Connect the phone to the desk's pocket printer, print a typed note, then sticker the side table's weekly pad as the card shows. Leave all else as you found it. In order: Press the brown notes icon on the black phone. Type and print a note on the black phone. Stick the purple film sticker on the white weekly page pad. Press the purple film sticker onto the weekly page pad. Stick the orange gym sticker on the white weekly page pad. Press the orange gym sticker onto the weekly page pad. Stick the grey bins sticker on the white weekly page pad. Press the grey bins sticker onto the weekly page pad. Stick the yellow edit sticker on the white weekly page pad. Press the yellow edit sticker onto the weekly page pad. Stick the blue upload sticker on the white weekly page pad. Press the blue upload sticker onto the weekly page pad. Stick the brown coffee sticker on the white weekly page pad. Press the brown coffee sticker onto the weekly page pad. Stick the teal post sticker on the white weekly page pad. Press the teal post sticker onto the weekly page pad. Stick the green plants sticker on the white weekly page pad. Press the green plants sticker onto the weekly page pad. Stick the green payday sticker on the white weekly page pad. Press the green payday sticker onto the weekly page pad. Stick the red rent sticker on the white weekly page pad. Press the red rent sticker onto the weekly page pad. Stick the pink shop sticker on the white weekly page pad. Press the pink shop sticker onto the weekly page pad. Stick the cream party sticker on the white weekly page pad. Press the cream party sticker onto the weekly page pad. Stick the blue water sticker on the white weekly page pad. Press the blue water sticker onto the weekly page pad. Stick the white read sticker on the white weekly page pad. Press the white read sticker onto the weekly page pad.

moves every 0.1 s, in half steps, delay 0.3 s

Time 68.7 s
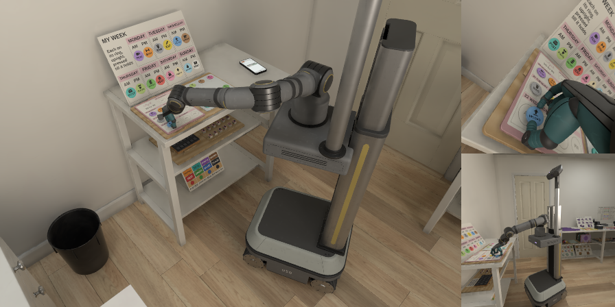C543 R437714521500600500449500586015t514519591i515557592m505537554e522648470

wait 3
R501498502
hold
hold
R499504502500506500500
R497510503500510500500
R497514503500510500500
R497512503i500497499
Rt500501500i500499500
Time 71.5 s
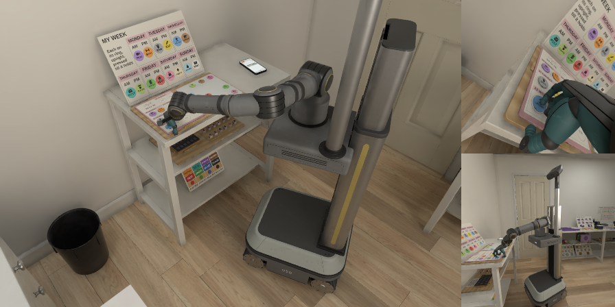C543 R439716516500600500454499589025t513513590i513565591m505536562e525651467

R517486568500490500500
R527488601500484500500i500499500e487450527
R533490624498480501500e479436543
R537490635500478500500e472426562
R538492639500476500500e469416582
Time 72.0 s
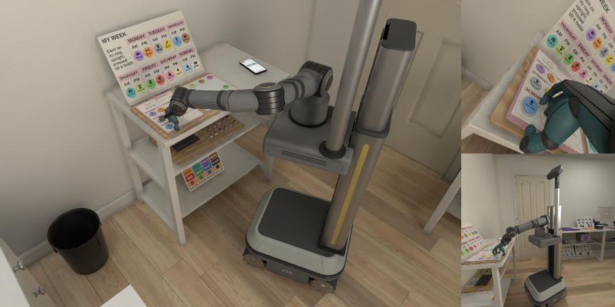C543 R440714521500600500451500587025t513513590i513566592m505536562e525649468

R538492641500476500500e471412602
R538494641500476500500
R538496641500478500500
R538496641500478500500
R538498641500476500500
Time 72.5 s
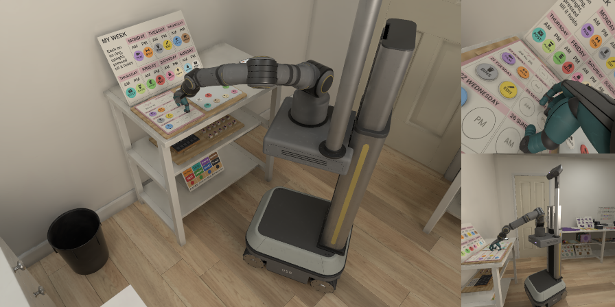C543 R447713548500600500438500579025t513513590i513565592m505536562e520634480

R538498641501476502500
R539500643501476502500e524468664
R537500643501476502500
R539504643501476502500
R536506631501478502500
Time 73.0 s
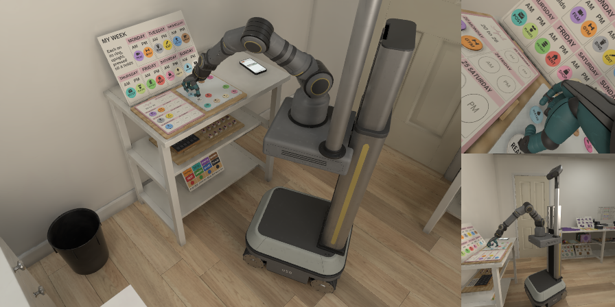C543 R455713576500600499427501568025t513513590i513565592m505536562e518619511

R531506610501482502500
R522504577500488500500
R513504544
hold
R502500506
